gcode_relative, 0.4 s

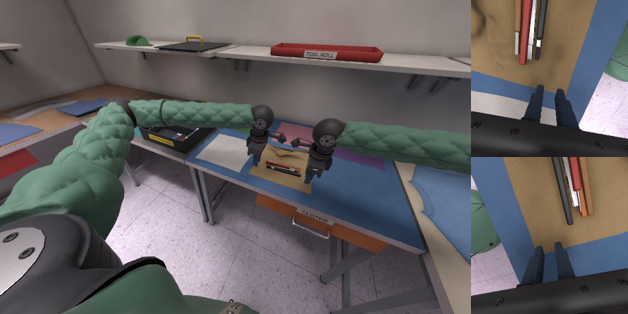R 622 -54 811, 5 0 -100, 100 -3 5, 19. L 632 156 813, 5 0 -100, -100 3 -5, 20. Base. Camera 139 36 1270, 69 31 -66, 41 -91 0

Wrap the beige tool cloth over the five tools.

T1 G91 G1 X-21.7 Y-11.9 Z-13.5 A0.0 B-0.9 C0.0 S18.8
T2 G91 G1 X-24.0 Y9.3 Z-13.5 A0.1 B-1.2 C0.1 S19.9
